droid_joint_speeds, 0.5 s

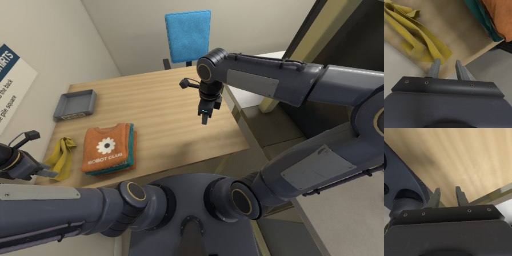R joints -18 12 18 105 -20 77 -27, 348 -88 163, 0 0 -100, 94 -34 0, 38. L joints 38 -3 -20 105 -13 61 -90, 205 528 83, 0 0 -100, -58 -81 0, 38. Torso joints 386. Base. Head -5 58. Camera 40 -5 585, 53 -5 -85, -9 -100 0

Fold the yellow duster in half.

[0.00, 0.00, 0.00, 0.00, 0.00, 0.00, 0.00, 0.65, 0.02, 0.11, -0.05, 0.15, 0.04, -0.26, -0.38, 0.69, 0.000, 0.000, 0.000, 0.000, 0.00, 0.00]
